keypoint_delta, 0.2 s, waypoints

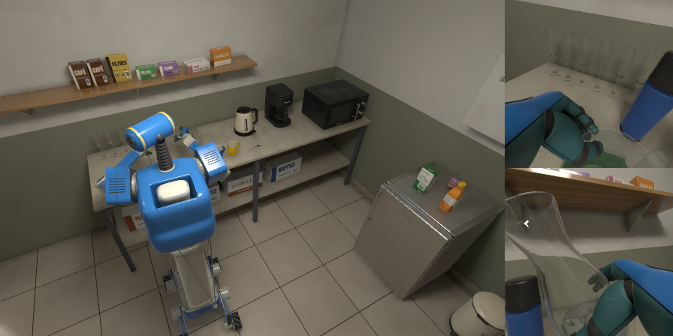R -537 1197 1741, -72 55 42, 25 -37 90, 93, tips 14 -9 123, 21 101 125, 3 97 127. L -742 1289 1628, 42 69 59, 90 -22 -38, 11, tips 15 -30 123, 21 -56 124, 4 -58 125. Base. Camera 1433, 1 66 75, 100 -1 0

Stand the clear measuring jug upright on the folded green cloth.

R501497498503494514496505487t501519502i500482503m501482499 L500499499516496493485504506t500505501i500488501m500488500
